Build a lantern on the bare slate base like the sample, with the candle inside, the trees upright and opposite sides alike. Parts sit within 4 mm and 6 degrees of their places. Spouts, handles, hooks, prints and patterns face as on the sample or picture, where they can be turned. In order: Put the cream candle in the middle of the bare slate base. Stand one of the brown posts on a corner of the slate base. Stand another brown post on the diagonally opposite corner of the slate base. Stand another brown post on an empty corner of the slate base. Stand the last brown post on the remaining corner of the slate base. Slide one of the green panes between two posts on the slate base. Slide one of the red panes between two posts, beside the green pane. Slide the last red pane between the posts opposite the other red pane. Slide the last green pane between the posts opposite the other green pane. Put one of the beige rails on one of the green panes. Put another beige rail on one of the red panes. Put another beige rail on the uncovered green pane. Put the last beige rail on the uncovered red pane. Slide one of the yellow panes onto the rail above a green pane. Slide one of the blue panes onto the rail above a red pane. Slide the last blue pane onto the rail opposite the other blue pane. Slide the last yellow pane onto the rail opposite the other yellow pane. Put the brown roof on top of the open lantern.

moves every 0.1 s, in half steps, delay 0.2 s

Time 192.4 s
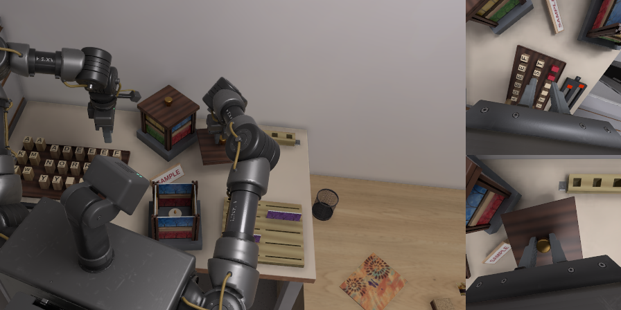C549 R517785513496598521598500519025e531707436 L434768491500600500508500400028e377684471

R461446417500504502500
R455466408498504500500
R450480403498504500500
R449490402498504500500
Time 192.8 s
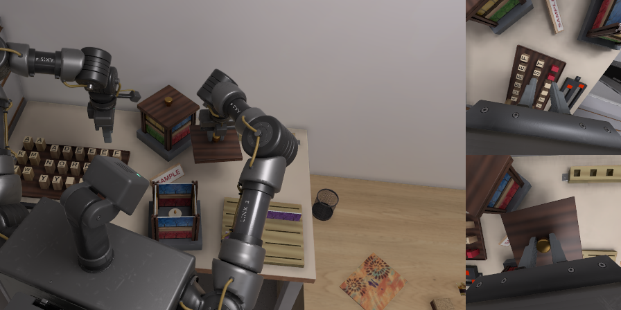C549 R509772497497598521599500516025e540694428 L434767491500600500508500400028e377684471

R447494400500504502500
R449494400500504502500
R451494401498504502500
R451494401498506500500
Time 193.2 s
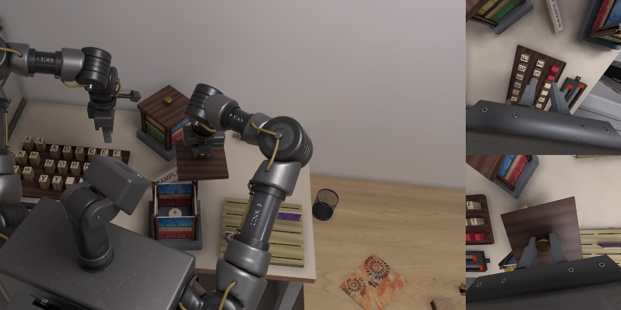C549 R499771477497598521599500513025e547689423 L434768491500600500508500400028e377684471

R450494403
R453496409498504500500
R459500419498504502500
R472512444
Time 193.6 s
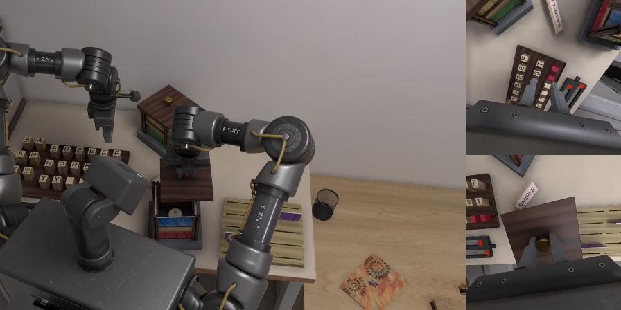C549 R489769458498598521599499510025e546685421 L434768491500600500508500400028e377684471

R483524467
R493520486
hold
R498500500
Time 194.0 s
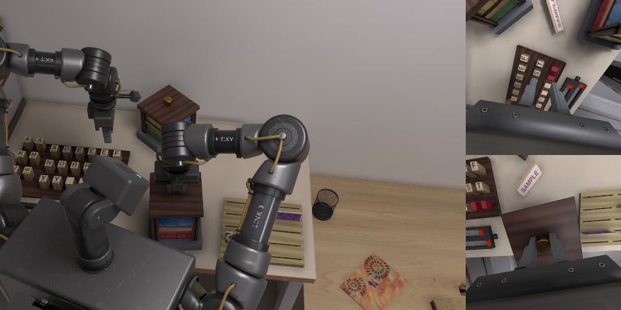C549 R485772449498598520600500509025e544686422 L434768491500600500508500400028e377684471

hold
hold
hold
R500508502500500498500
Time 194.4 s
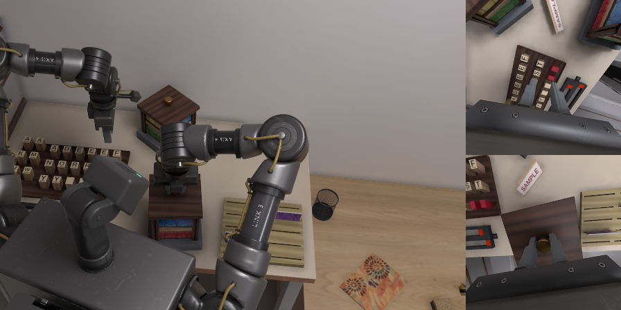C549 R485772449498598520600500509025e544686422 L434767491500600500508500400028e377684471

R499516504502502498500
R499518504
R498516502
R498514500
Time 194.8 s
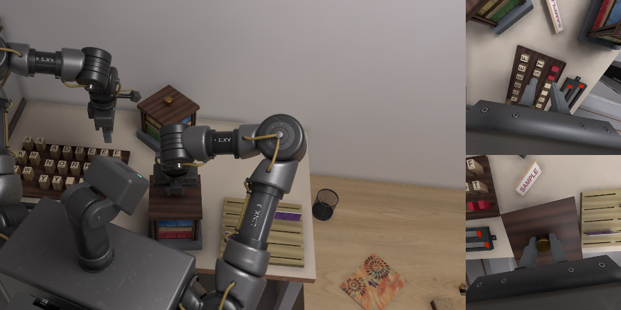C549 R485775450499598521600500508025e543688424 L434768491500600500508500400028e377684471

R500514498
hold
R500504500
hold
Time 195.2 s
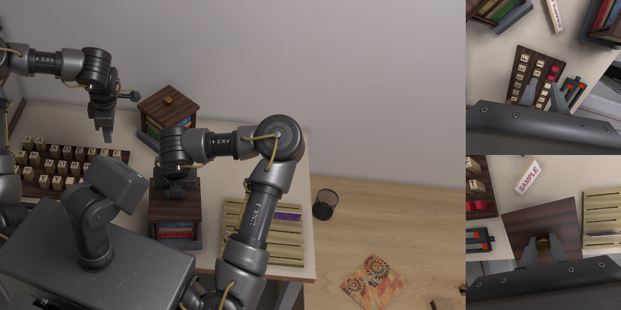C549 R485778450499598521600500508025e542689425 L434767491500600500508500400028e377684471

hold
hold
R500504500500500500519
hold
hold
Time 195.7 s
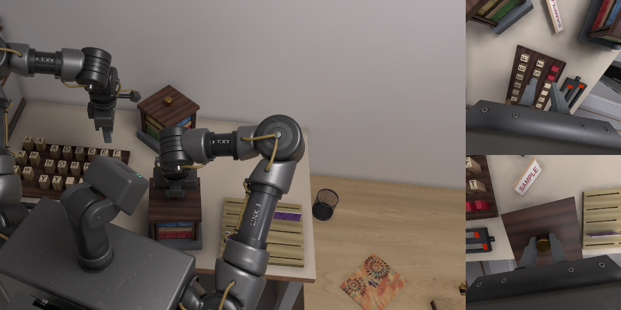C549 R485778450499598522600500508025e542689425 L434767491500600500508500400028e377684471

hold
hold
hold
R500488498
R500470500
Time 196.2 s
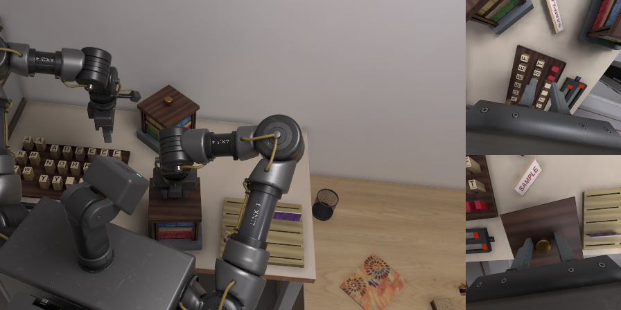C549 R485778450499598522600500508044e542690425 L434768491500600500508500400028e377684471

R500446500
R500424500
R500412498e497434450
R500412498e489424440
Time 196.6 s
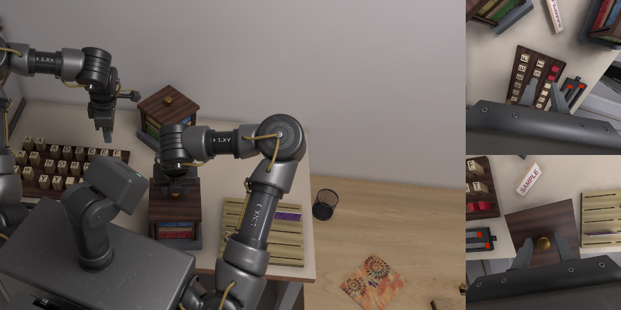C549 R485771450499598521600500508044e543684421 L434768491500600500508500400028e377684471

R500424500e489440448
R498442500
R500466500
R502484502
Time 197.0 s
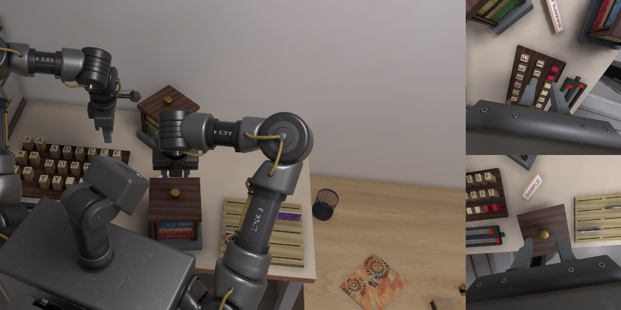C549 R485754450499598522600500508044e542672411 L434767491500600500508500400028e377684471

hold
R500500500
hold
hold
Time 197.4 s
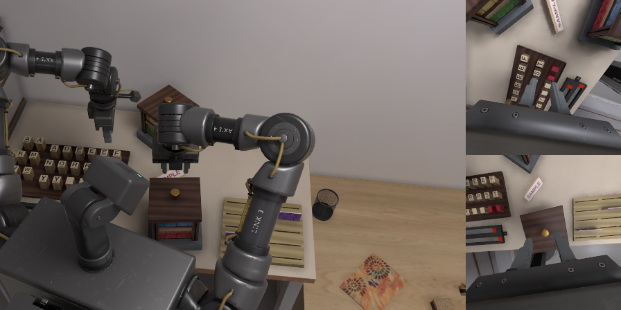C549 R485750450499598521600500508044e542671410 L434768491500600500508500400028e377684471

hold
hold
hold
hold
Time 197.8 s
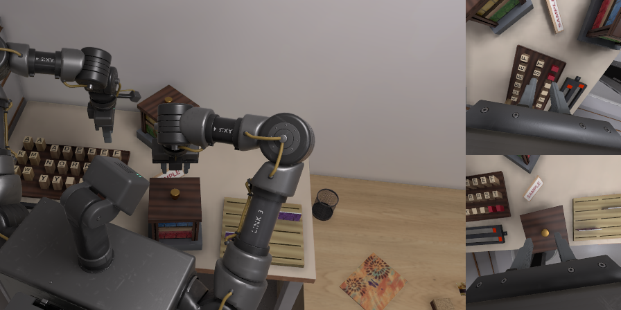C549 R485751450499598521600500508044e542671410 L434767491500600500508500400028e377684471

hold
hold
hold
hold
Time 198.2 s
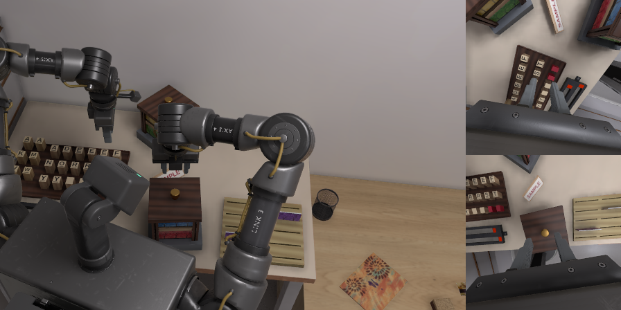C549 R485751450499598521600500508044e542671410 L434768491500600500508500400028e377684471

done
